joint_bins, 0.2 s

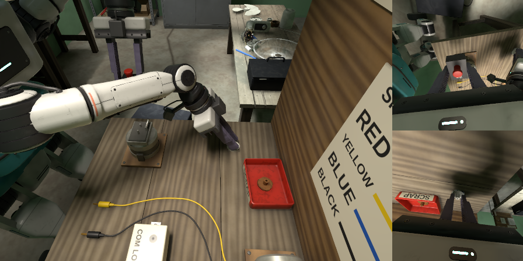R joints 93 -16 -110 37 -98 57 -127, 687 102 23, 55 8 -83, -14 99 0, 20. L joints -47 125 65 119 125 -70 -26, 381 145 160, 5 -36 -93, 99 13 0, 50. Torso joints 267. Base. Camera 664 -322 516, -14 67 -73, 98 19 -1

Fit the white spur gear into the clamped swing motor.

128 128 128 128 128 128 128 0 128 128 128 128 128 128 128 80 128 128 128 128
